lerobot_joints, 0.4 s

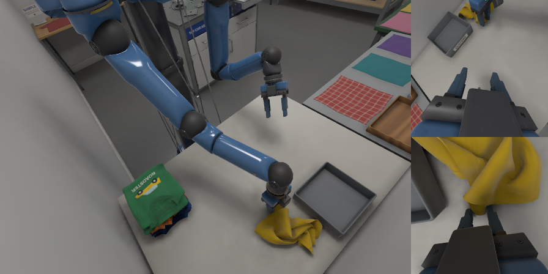R joints -16 38 49 -1 -84 16, 640 -61 18, 6 0 -100, 0 -100 0, 35. L joints 9 -12 138 27 -95 -65, 433 172 180, 53 -37 -77, -81 -49 -33, 55. Torso joints 691. Base. Camera 760 -329 796, -56 28 -78, 61 77 -16
{"right_j1.pos": -15.8, "right_j2.pos": 38.2, "right_j3.pos": 49.0, "right_j4.pos": -0.8, "right_j5.pos": -84.1, "right_j6.pos": 16.0, "right_grip.pos": 37, "left_j1.pos": 9.3, "left_j2.pos": -12.0, "left_j3.pos": 138.4, "left_j4.pos": 26.7, "left_j5.pos": -94.8, "left_j6.pos": -64.6, "left_grip.pos": 59, "t1.pos": 690.8, "forward.pos": 0.0, "left.pos": 0.0, "turn_left.pos": 0.0}

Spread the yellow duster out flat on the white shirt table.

{"right_j1.pos": -15.8, "right_j2.pos": 38.4, "right_j3.pos": 48.5, "right_j4.pos": -0.8, "right_j5.pos": -83.7, "right_j6.pos": 16.0, "right_grip.pos": 30, "left_j1.pos": 9.2, "left_j2.pos": -12.0, "left_j3.pos": 138.5, "left_j4.pos": 26.7, "left_j5.pos": -94.8, "left_j6.pos": -64.6, "left_grip.pos": 59, "t1.pos": 690.8, "forward.pos": 0.1, "left.pos": 0.1, "turn_left.pos": 0.0}
